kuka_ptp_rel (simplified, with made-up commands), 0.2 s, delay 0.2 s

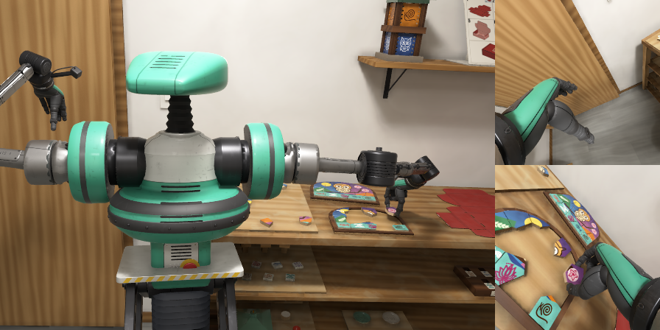R joints 113 98 -119 48 137 -60 -72, 332 -751 51, 2 0 -100, 99 13 2, 26, tips 15 17 125, 15 72 126, 6 45 63, -10 42 56, -22 42 51. L joints 90 88 -46 115 88 -88 27, 447 373 329, 1 0 -100, -100 0 -1, 96, tips 15 12 123, 21 -106 124, 4 -106 125, -13 -107 122, -28 -104 102. Torso joints 215. Base. Camera -942 15 681, 93 -17 -33, -16 -99 5

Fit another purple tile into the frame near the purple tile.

R: PTP_REL {A1 -0.13, A2 0.14, A3 0.19, A4 0.44, A5 -0.48, A6 0.37, A7 0.35}
R: GRIP(11.2)
L: PTP_REL {A1 -0.02, A2 -0.06, A3 -0.03, A4 -0.07, A5 -0.04, A6 0.01, A7 -0.03}
